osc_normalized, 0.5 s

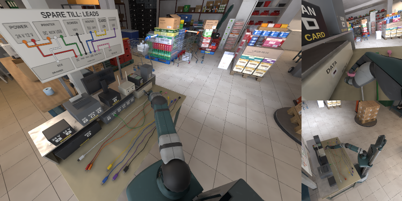R 855 -255 32, 73 31 -61, 40 -91 2, 5, tips 16 33 124, 15 62 125, 6 44 74. Base. Head -28 42. Camera 14 133 766, 66 -35 -67, -47 -88 0

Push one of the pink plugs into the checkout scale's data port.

[-0.029, 0.068, -0.103, -0.199, -0.087, 0.096, 0.89, 0.000, 0.000, 0.000, 0.000, 0.000, 0.000, 0.000, 0.000, 0.000, 0.000, 0.000, 0.000, 0.000, 0.000]
